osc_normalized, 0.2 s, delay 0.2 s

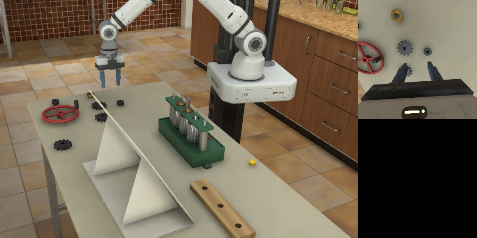R 77 -603 115, 0 1 -100, -26 96 0, 53. Base. Camera 1653 -665 776, -86 20 -47, 20 98 4

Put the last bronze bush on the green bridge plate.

[-0.225, -0.163, -0.088, 0.000, 0.000, 0.000, 0.04, 0.000, 0.000, 0.000]
